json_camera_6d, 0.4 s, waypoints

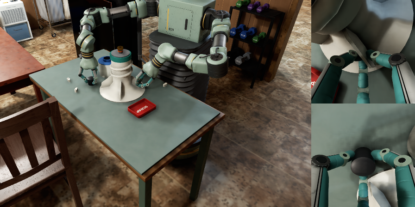R -361 -130 1416, -3 80 61, 98 -9 17, 34, tips 0 -25 145, 22 12 146, -21 13 145. L -91 -106 1368, -61 64 47, -2 -60 80, 0, tips 0 14 145, 5 -2 145, -4 -2 145. Base. Camera 1550, 3 -80 -61
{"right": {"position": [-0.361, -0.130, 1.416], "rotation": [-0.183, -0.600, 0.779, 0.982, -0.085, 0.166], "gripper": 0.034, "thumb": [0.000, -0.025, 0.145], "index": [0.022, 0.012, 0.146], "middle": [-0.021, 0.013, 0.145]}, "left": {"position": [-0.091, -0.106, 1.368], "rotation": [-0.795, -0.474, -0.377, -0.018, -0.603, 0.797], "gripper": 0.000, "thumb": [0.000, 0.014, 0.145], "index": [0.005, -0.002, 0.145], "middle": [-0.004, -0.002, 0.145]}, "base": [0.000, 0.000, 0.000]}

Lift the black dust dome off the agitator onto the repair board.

{"right": {"position": [-0.361, -0.129, 1.416], "rotation": [-0.184, -0.600, 0.778, 0.982, -0.086, 0.166], "gripper": 0.040, "thumb": [0.000, -0.029, 0.146], "index": [0.025, 0.014, 0.146], "middle": [-0.024, 0.014, 0.146]}, "left": {"position": [-0.091, -0.103, 1.371], "rotation": [-0.799, -0.475, -0.368, -0.005, -0.606, 0.795], "gripper": 0.048, "thumb": [0.000, -0.020, 0.120], "index": [-0.032, 0.019, 0.102], "middle": [0.033, 0.020, 0.100]}, "base": [0.000, 0.000, 0.000]}
